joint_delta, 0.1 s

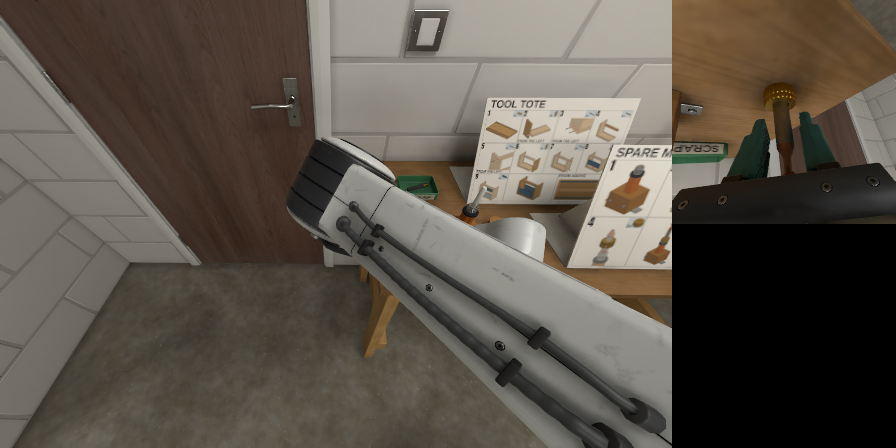R joints -16 84 135 128 150 94 34, 744 -170 48, 62 19 -76, -30 95 0, 35. Torso joints 439. Base. Head -25 50. Camera 512 163 556, 58 -27 -77, -42 -91 0

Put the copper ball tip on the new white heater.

R500500500499500499500465 B500500500 E499500
